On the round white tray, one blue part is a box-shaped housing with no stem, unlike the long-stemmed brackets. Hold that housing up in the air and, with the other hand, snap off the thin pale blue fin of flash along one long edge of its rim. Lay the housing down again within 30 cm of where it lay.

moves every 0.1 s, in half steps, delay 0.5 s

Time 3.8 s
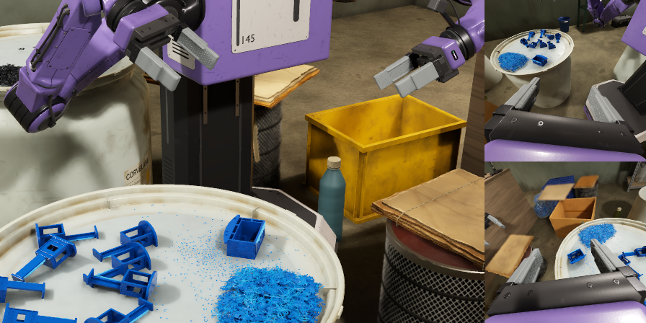C525 R482604547575549456448505415094e400642608 L564625592416547472480521596094e627598690

hold
R503510497500498502500 L494500493505498503500
R510528489501494504500e486488512 L484500483510498506500
R518552481502488508500e474474519 L471502468517494510500
R525574475503484512500e467464516 L460504454524492515500
R530588470503482514500e474466504 L452504446530490519500
R531598468504480516500 L448504439534488522500
R534604465502478516500 L445502437534488522500
R534608465502476516500 L445502435536488522500
R534610465502478516500 L443502436534488522500
R534610465504478516500 L445504435536488522500
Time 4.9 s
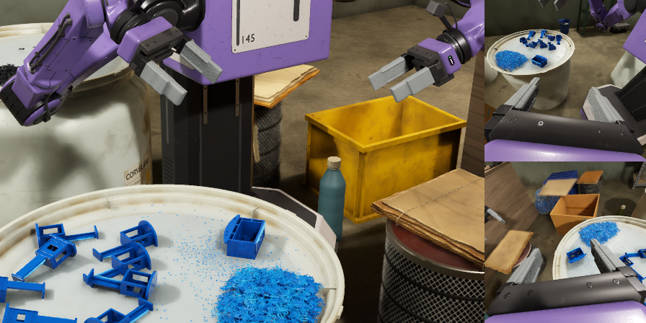C525 R484611545576552461452503412094e397638610 L561625588415545474477512597094e626599684

R534606469504480516500 L445504435534488522500
R533600475503482514500 L447502437534488520500
R528588481500486510500 L451502444530488519500
R524574488500490508500 L459500452525490517500
R517552492 L473500467517492512500
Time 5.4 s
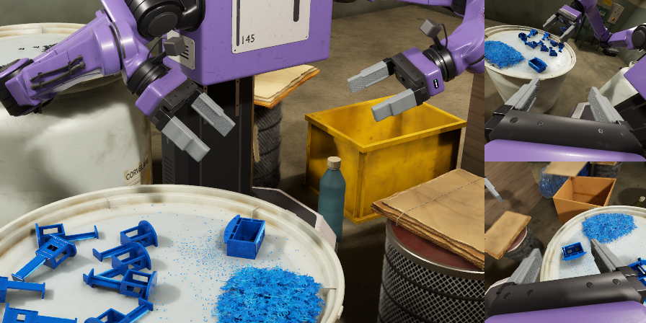C525 R491632538575561474466501406094e395632606 L550625575410537478470484594094e620601669

L485500481
hold
R502502500500500500500
hold
R500500500
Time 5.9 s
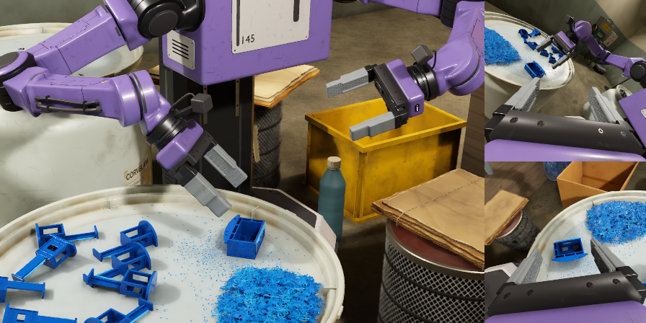C525 R497652533571568484478500402094e396626597 L539626563407529479468458585094e612604656

hold
hold
hold
R508512498
R517526494e501478481
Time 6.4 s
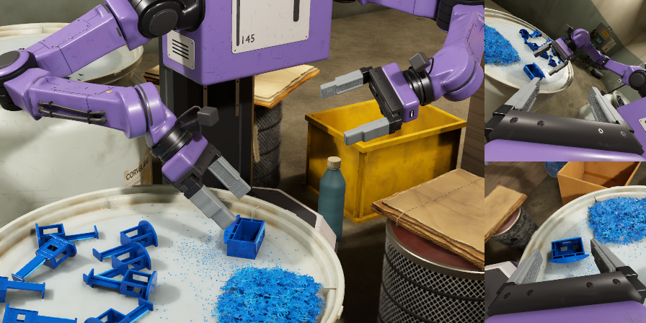C525 R499656532571569485479500402094e397626595 L537626561406527478467454582094e610605654

R525540492
R529546491
R527544493e511472468
R525540494e511470468
R519532495e508474475
R516524496
R508514498
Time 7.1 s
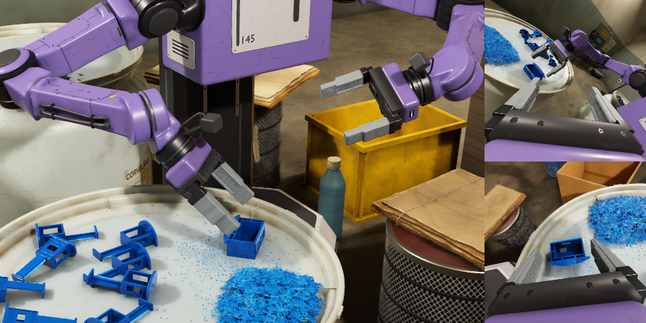C525 R501659531571569485479500402094e397623593 L537626561406527478467454582094e610605654

hold
hold
R500502500500500500460
R500500500500500500460
R500500500500500500460
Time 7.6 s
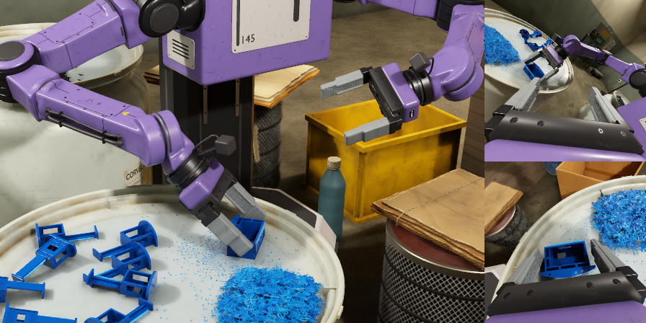C525 R506667530571569485479500402094e399619587 L537626561406527478467454582094e610605654

R500500500500500500490
R500500500500500500490
R500500500500500500490
hold
hold
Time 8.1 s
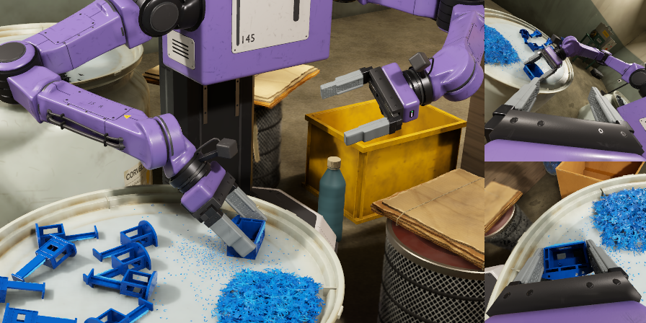C525 R506668530571569485479500402080e400619587 L537626561406527478467454582094e610605654

hold
hold
R502478500498500500500 L494500491505498503481
R500454500496498499500 L485500483512496507462
R498424500489492499500e486462501 L474500471519494512500
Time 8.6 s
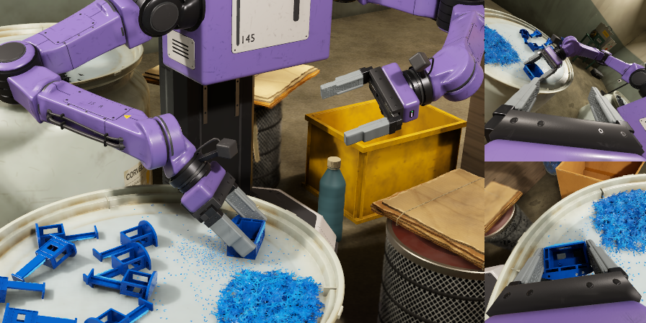C525 R506668530571569485479500402080e400619587 L537626561406527478467454582094e610605654

R497406505483484496500e484476510 L468500463524492515481e465522467
R495406505474478494500e486500520 L462500456527490518500e458532463
R492414508469474491500 L459502450530490519481e449536461
R487428507465472490500 L456502449532488519500e447528460
R485438508465470490500 L456502447534488520500
R484444510465470492500 L449502445532488521500
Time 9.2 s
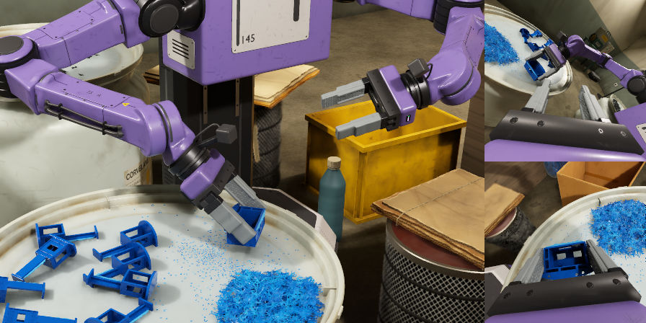C525 R506660530571568484481497402080e399616587 L535626558406525478468447578042e608605652

R486446510465470492500 L439504447532488519500e430520460
R486448510465470492500 L428508452525490517500e427522465
R486452510467472492500 L420508460519492512500e428518466
R488458509471474493500 L424508469513494509500
R491466506476480494500 L436506477
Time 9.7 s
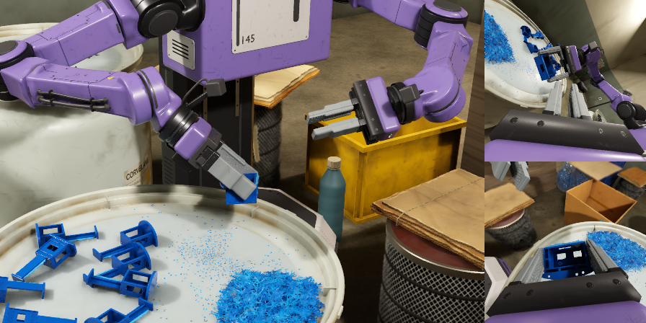C525 R504644532578560483498475403080e396620593 L526626548405517476471427562018e598611644

R495478503484486496500 L459504485505496503500
hold
R500496502498498499500
hold
hold
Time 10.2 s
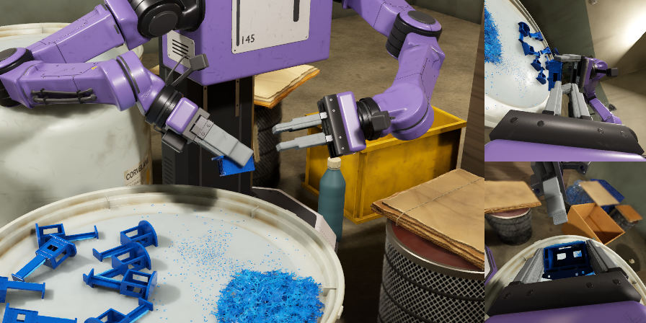C525 R501634534584552486515453413080e395625597 L512628539404512473476416549018e583614636

hold
hold
hold
hold
L489500499500500498500
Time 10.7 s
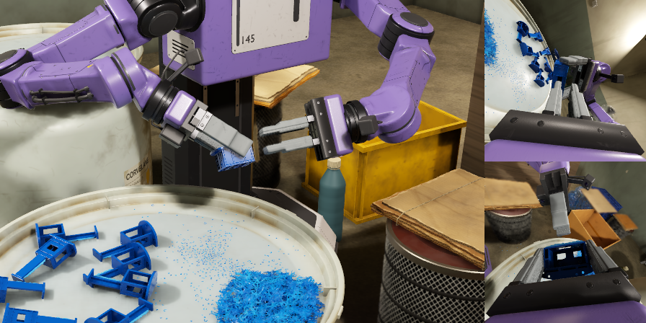C525 R500632534586550487518448416080e395626598 L508628538405511472476415547018e579615634

L478502495
L469504493500502498500
L469504491
L474504494
L480502495
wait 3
L500500500500500500482
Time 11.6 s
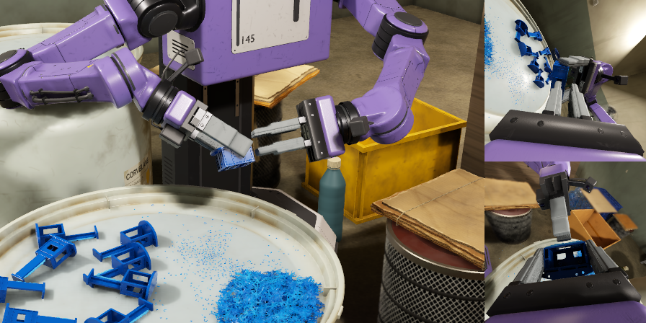C525 R500632534586550487518448416080e395626598 L504629537405512473476415547018e575614633

hold
hold
hold
L500500500500498498500
L500500500501494489500
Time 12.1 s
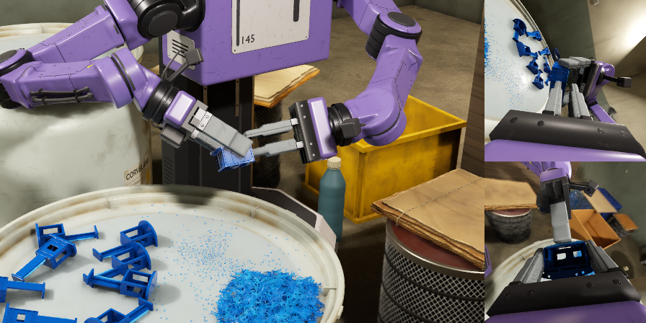C525 R500632534586550487518448416080e395626598 L501629536405512473476415547018e573614632

L500498502503488481500
R500498500 L502498501506484474500
L505496503505482470500
L512494505507482469500
L519490510505482472500
L531484517505486478500
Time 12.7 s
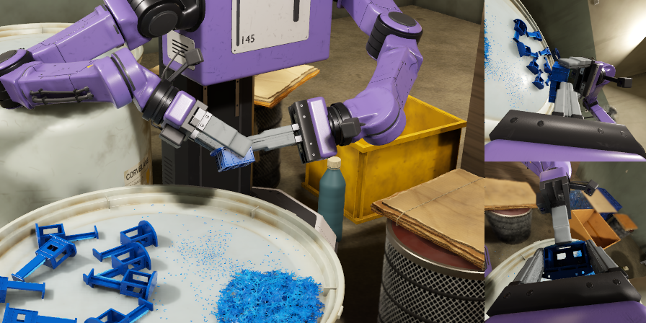C525 R500632534586550487518448416080e395626598 L501629536405514472474416547000e573614633

L540480521504488483500
L541478523503492487500
L536480520501494489500
L522486513
L512492507501500498500
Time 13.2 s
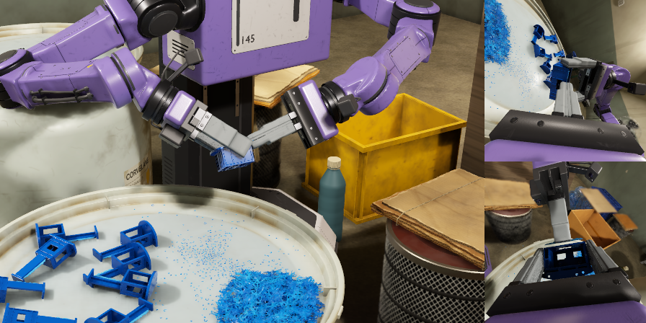C525 R500632534586550487518448416080e395626598 L503629536414533462453421539000e583606635

hold
hold
hold
R502510500507500504500
R503522497512498507500
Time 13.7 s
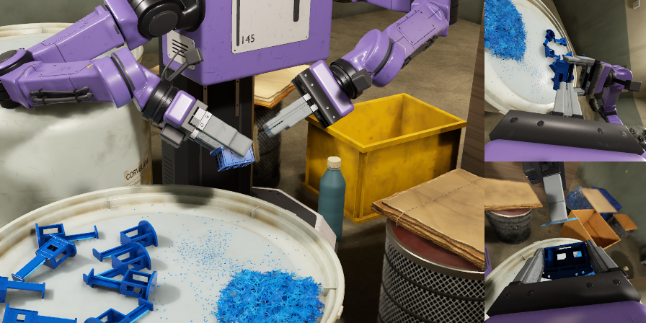C525 R500632534586550487518448416080e395626598 L510625540420542457443426534001e592597639

R505538495521498511500
R507548494526498514500
R507556494533498518500e507434453
R509562494536498520500e511406444
R508568492538498521500e520376433
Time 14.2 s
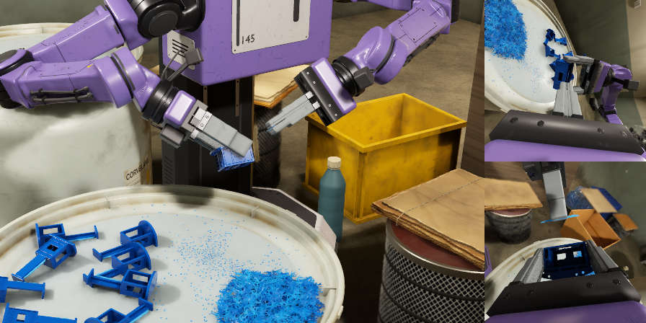C525 R500632534585550488518449416080e395626597 L511624541420542458443425534000e592597639

R506574492540498521500
R504580491538498519500
R504586493533498518500
R503586495524500515500
R503580497515500509500
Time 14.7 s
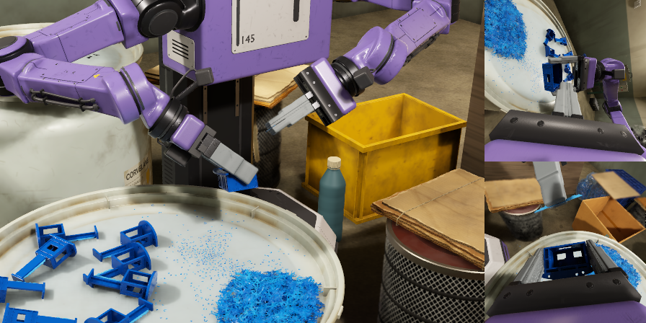C525 R502642533580560500524468408080e397615590 L510624541420542458443425534000e592597639

R502564500
R500546500502500501500
R500526500
R500512500
hold
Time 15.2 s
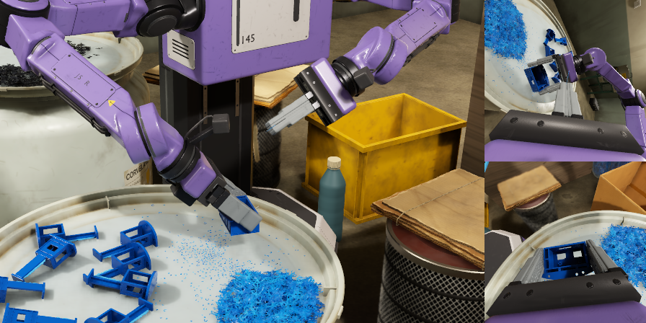C525 R503658531571568518528496404080e408590575 L511624541420542458443425534000e592597639

hold
hold
hold
hold
R500502502500500500515
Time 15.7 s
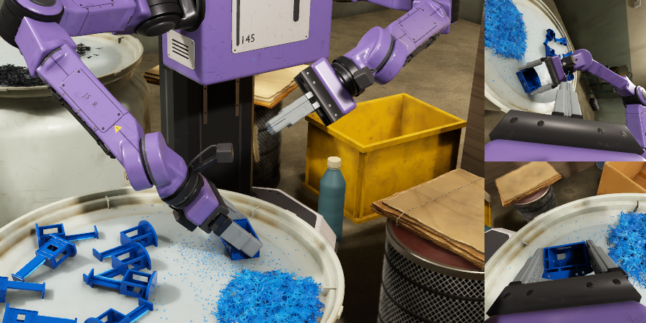C525 R503667531570569520528500404080e412589571 L511624541420542458443425534000e592597639

hold
hold
hold
R494492500 L492508500497500497500
R487480497500502500500 L478526501494502491500
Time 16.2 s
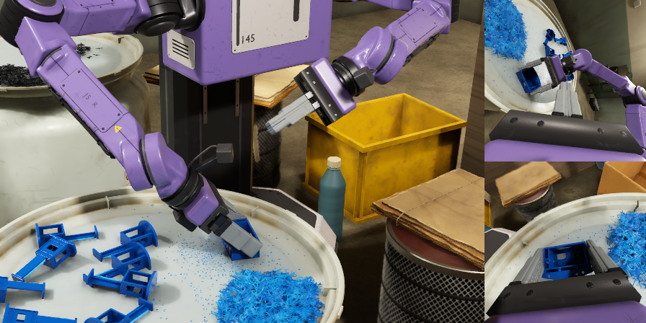C525 R503668531569569520528500404080e412589571 L511624541420542458443425534000e592597639

R473460492 L457548502487506483500
R462436487e474506519 L439570505482508476500e462502481
R444422475e455524536 L427584504478510470500
R429418462e459530535 L420590503475510467500
R421428454e466534529 L419594504475512467500
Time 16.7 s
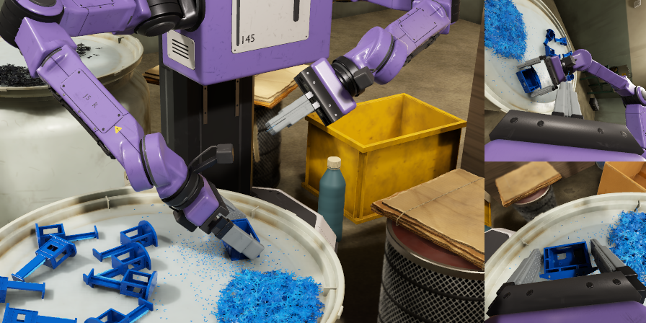C525 R503668531569569520528500404094e412590572 L510625541420542458443426534000e592597639

R424442453e482522517 L417598504475512467500
R441460463 L423600505478510468500
R466478478 L429598503479508472500
L441586502484506477500
L455572503488506484500
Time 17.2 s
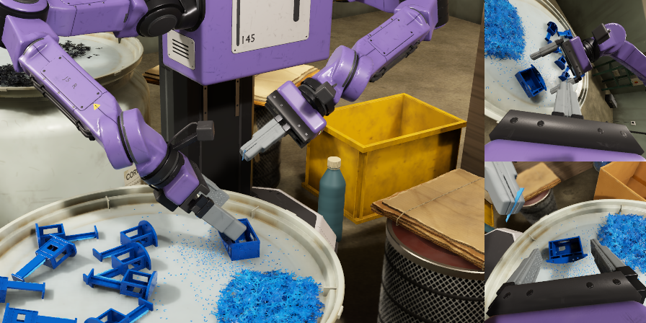C525 R495656528570569520527500404094e404593578 L499638541425550456434441546000e585598635

L472550503493504489500
L486528501
hold
hold
hold
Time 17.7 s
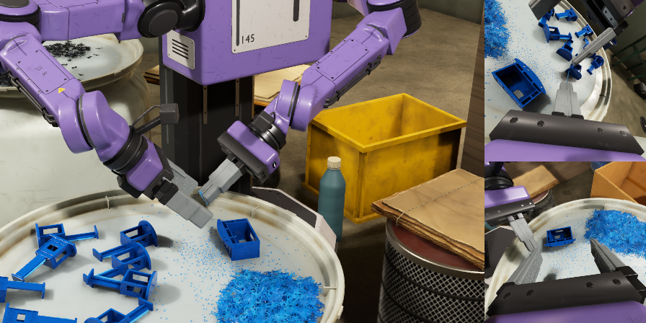C525 R484648521570569520527500404094e402596580 L483658542433558453428463559000e570601630

L502500500
L502500500500500500530
hold
hold
hold
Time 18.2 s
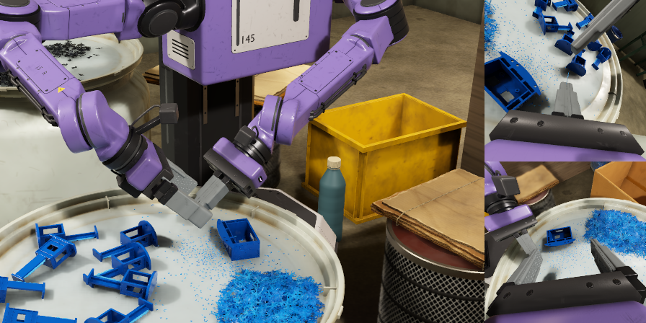C525 R484648521570569520527500404094e402596580 L479664542435559453427468561000e565604629

L500498502
L508484506498498500500
L517468512
R500498500 L530442519
L535426524
L537418526
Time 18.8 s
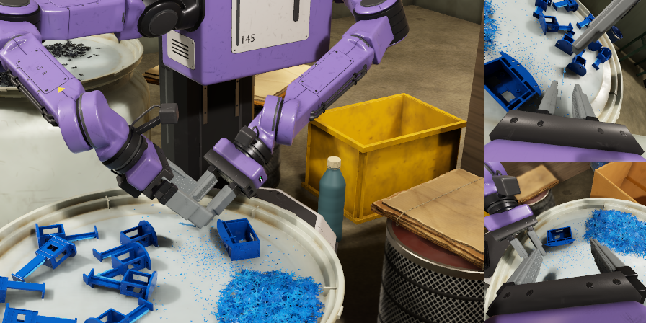C525 R484648521570569520527500404094e402596580 L479664542435559453427469561030e565604629

L533424527e542428518
R500500500 L523446519
hold
hold
hold
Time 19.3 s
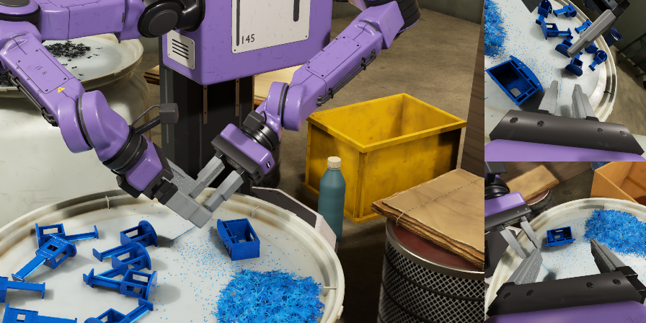C525 R484648521570569520527500404094e402595580 L483657544435559451427469561030e571596630

hold
hold
hold
hold
hold
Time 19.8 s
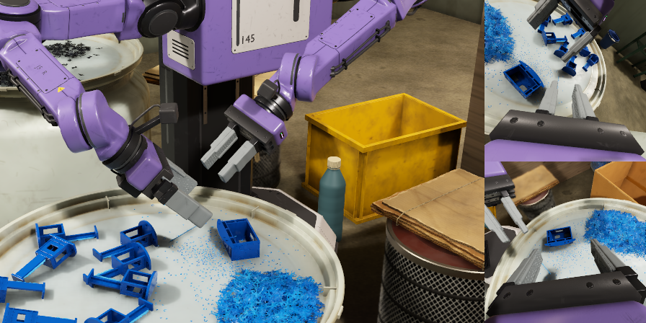C525 R484648521570569520527500404094e402595580 L488647548435559452427469561030e577586633

hold
hold
hold
hold
hold
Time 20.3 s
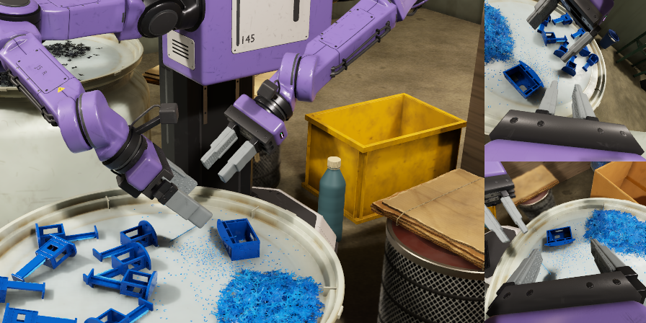C525 R484648521570569520527500404094e402595580 L488647548435559452427469561030e577586633

hold
hold
hold
hold
hold
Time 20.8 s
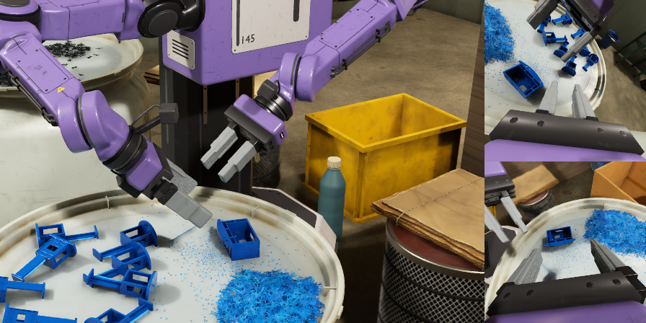C525 R484648521570569520527500404094e402595580 L488647548435559452427469561030e577586633

hold
hold
hold
hold
hold
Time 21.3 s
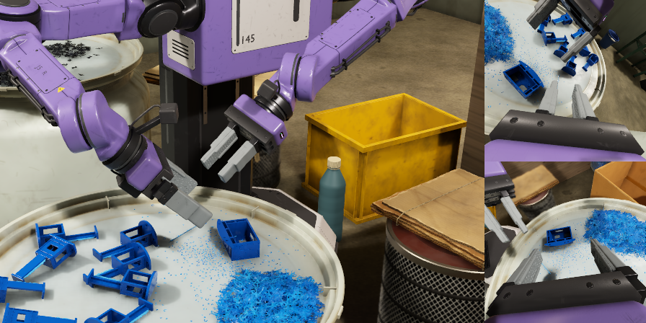C525 R484648521570569520527500404094e402595580 L488647548435559452427469561030e577586633

hold
hold
hold
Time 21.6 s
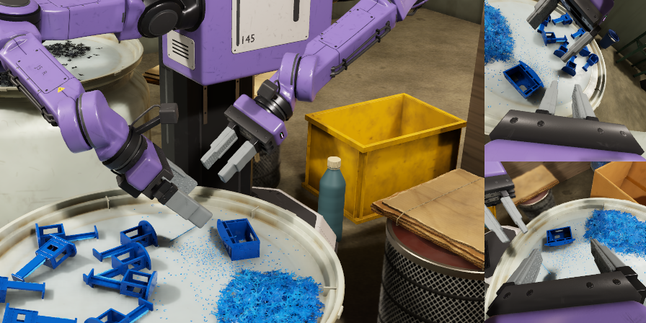C525 R484648521570569520527500404094e402595580 L488647548435559452427469561030e577586633

hold
hold
hold
hold
hold
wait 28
done
